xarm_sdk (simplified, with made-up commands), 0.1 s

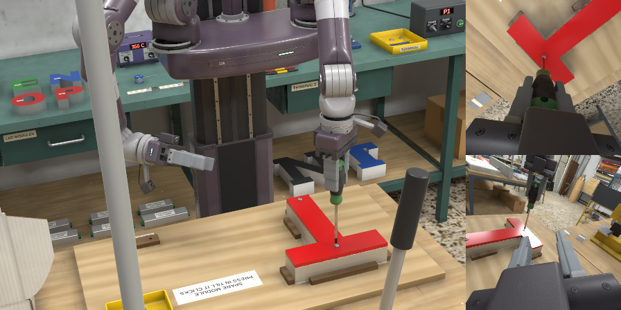R 380 -218 1107, 67 74 -7, 67 -56 49, 38. L 547 24 1095, 2 -1 -100, -62 78 -2, 32. Base. Camera 1753 -546 1854, -85 25 -46, 30 95 -5
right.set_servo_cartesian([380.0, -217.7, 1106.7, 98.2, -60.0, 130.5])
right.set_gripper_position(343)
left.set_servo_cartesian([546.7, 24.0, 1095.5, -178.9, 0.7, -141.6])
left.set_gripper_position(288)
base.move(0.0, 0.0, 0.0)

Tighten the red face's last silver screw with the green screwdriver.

right.set_servo_cartesian([380.2, -217.6, 1106.4, 98.1, -59.9, 130.6])
left.set_servo_cartesian([547.9, 22.8, 1095.5, -178.9, 0.3, -115.1])
left.set_gripper_position(0)
base.move(-0.1, 0.0, 0.0)
